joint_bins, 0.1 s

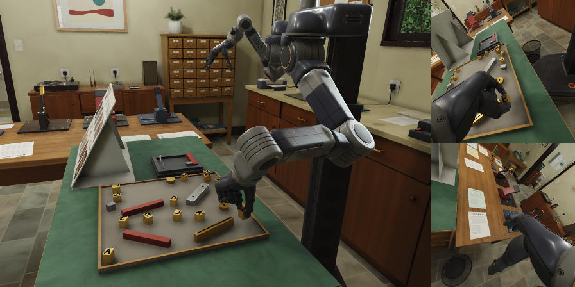R joints 92 72 -43 122 75 -108 27, 340 -400 312, 0 -1 -100, 97 -26 0, 96, tips 15 -12 123, 21 106 124, 4 106 125, -13 107 122, -28 104 102. L joints 106 52 -70 75 85 -108 -88, 250 486 52, -15 -9 -98, -52 85 0, 8, tips 15 -30 124, 16 -62 125, 7 -44 69, -10 -40 62, -21 -39 56. Torso joints 582. Base. Camera 297 1156 446, 3 -95 -32, -100 -4 2

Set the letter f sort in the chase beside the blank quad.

128 128 128 128 128 128 128 255 128 128 128 128 128 128 128 128 128 128 128 128 128 128 128 129 123 133 140 125 127 145 0 128 128 128 128 128 128 128 128 127 128 128 128 128 128 127 128 128 128 128
